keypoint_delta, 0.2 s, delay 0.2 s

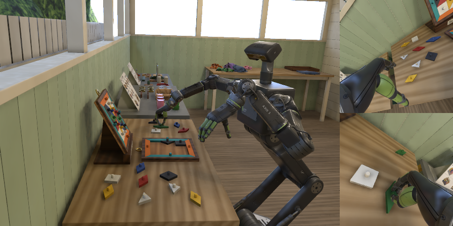R -40 635 1980, 0 100 0, -97 0 23, 7, tips 15 33 124, 23 55 125, 7 55 126, -9 40 63, -21 39 57. L 191 406 1120, 0 100 0, 97 0 25, 96, tips 15 12 123, 21 -106 124, 4 -106 125, -13 -107 122, -28 -104 102. Base. Camera 666, 1 27 96, 100 -3 0

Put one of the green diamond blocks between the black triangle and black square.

R500478498494499502507499499t500509498i499497499m499495498r499500495l501500496 L500500500500500500500500500 B500500500
